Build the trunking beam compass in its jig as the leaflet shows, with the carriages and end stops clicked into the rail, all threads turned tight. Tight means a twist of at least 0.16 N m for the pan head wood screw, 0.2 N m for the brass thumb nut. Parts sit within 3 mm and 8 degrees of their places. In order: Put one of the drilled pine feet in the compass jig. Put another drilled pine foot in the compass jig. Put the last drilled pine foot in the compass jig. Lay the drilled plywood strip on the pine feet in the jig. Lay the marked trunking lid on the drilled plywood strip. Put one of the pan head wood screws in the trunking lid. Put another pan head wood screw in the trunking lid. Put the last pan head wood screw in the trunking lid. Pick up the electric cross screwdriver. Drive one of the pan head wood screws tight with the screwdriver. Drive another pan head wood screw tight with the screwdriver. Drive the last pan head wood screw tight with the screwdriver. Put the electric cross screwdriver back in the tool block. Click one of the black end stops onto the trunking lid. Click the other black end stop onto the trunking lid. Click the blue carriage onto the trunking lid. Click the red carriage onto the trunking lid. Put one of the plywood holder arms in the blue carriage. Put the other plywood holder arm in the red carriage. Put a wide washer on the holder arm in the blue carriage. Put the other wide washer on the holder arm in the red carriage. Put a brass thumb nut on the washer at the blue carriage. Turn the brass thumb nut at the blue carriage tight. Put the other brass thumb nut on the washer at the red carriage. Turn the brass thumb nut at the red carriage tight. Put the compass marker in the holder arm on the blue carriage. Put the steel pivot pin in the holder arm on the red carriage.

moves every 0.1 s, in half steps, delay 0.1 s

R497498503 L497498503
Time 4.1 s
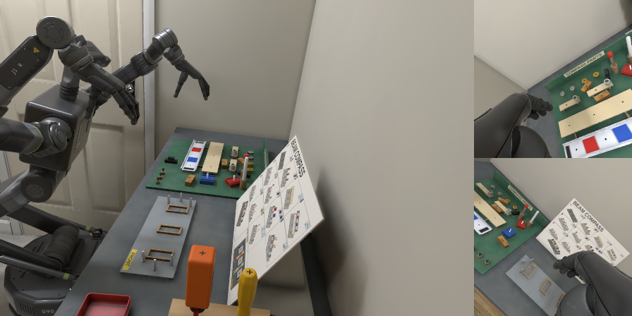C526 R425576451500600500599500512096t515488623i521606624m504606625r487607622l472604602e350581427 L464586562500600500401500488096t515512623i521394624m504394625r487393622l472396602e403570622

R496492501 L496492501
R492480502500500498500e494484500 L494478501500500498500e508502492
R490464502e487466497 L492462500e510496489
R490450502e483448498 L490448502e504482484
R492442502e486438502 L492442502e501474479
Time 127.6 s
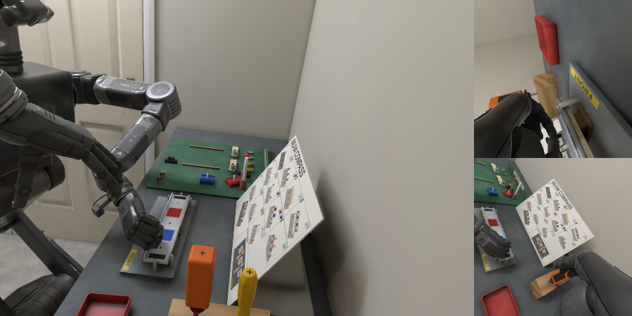C526 R445568350500600500584500554096t515488623i521606624m504606625r487607622l472604602e363562341 L469636404588547500500500600000t518462606i519449608m507457567r490458560l479459554e450575495

L498504502500500498500
hold
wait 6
L500498502
L500502502
L500504502e502520504
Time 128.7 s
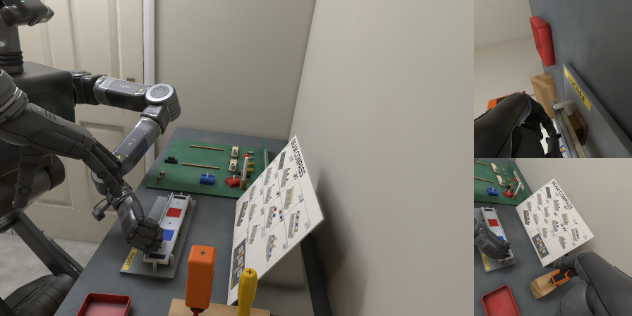C526 R445568350500600500584500554096t515488623i521606624m504606625r487607622l472604602e363562341 L469637404588547500500500600000t518462606i519449608m507457567r490458560l479459554e450576495

L500504502e504526510
L500504504e502522506
hold
L498502502
hold
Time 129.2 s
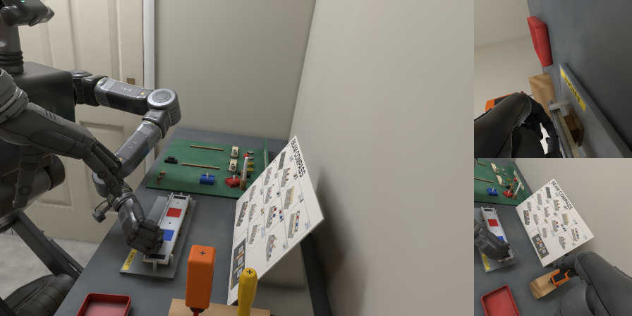C526 R445568350500600500584500554096t515488623i521606624m504606625r487607622l472604602e363562341 L469638404588547500500500600000t518462606i519449608m507457567r490458560l479459554e450580496

L498502502
L498500502
L498502502
hold
L498500502
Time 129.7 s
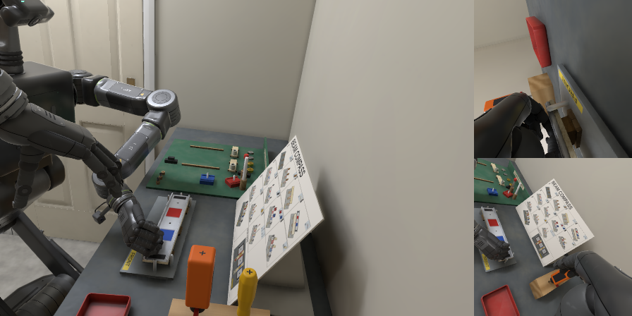C526 R445568350500600500584500554096t515488623i521606624m504606625r487607622l472604602e363562341 L469639404588547500500500600000t518462606i519449608m507457567r490458560l479459554e450581496

L496500502
L496502502
hold
L498500504
hold
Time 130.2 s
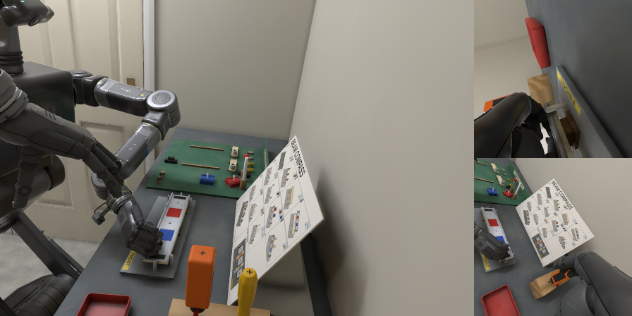C526 R445568350500600500584500554096t515488623i521606624m504606625r487607622l472604602e363562341 L469640404588547500500500600000t518462606i519449608m507457567r490458560l479459554e450581496

hold
L500498502
hold
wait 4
Lt500499499
L498496502t500499500i500501500
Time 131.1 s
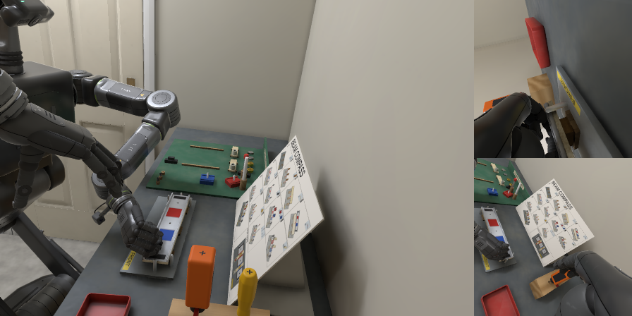C526 R445568350500600500584500554096t515488623i521606624m504606625r487607622l472604602e363562341 L469640404588547500500500600000t518462606i519449608m507457567r490458560l479459554e450581496

Lt500501500i500499500
Lt500502500i500498500
Lt500503500i500497500
Lt500504500i499495500
Lt500509500i499489500m500500502r500500502l500500502
